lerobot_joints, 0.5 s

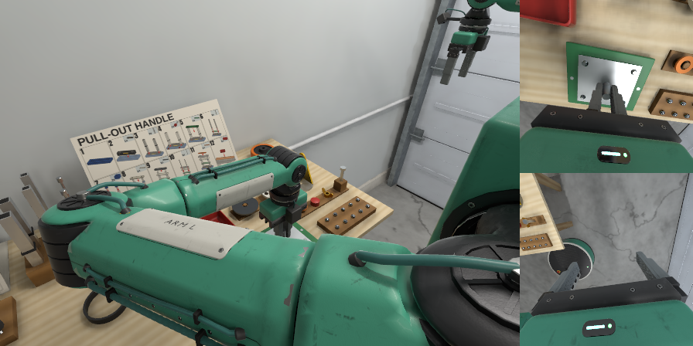R joints 28 109 -21 108 109 -91 12, 401 -579 332, 0 2 -100, -2 -100 -2, 110. L joints 78 26 -100 112 74 -80 86, 462 46 50, -1 0 -100, -4 -100 0, 16. Torso joints 609. Base. Camera 103 403 598, 64 -51 -58, -64 -77 -2
{"right_j1.pos": 27.6, "right_j2.pos": 108.9, "right_j3.pos": -21.5, "right_j4.pos": 108.1, "right_j5.pos": 109.3, "right_j6.pos": -91.3, "right_j7.pos": 11.7, "right_grip.pos": 100, "left_j1.pos": 77.9, "left_j2.pos": 26.4, "left_j3.pos": -99.9, "left_j4.pos": 112.1, "left_j5.pos": 74.2, "left_j6.pos": -80.1, "left_j7.pos": 85.8, "left_grip.pos": 14, "t1.pos": 608.6, "forward.pos": 0.0, "left.pos": 0.0, "turn_left.pos": 0.0}

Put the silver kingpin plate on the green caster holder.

{"right_j1.pos": 37.7, "right_j2.pos": 101.3, "right_j3.pos": -32.2, "right_j4.pos": 110.4, "right_j5.pos": 106.9, "right_j6.pos": -90.9, "right_j7.pos": 19.9, "right_grip.pos": 100, "left_j1.pos": 78.1, "left_j2.pos": 26.4, "left_j3.pos": -99.8, "left_j4.pos": 112.3, "left_j5.pos": 74.5, "left_j6.pos": -80.2, "left_j7.pos": 85.9, "left_grip.pos": 0, "t1.pos": 607.9, "forward.pos": 0.0, "left.pos": 0.0, "turn_left.pos": 0.0}
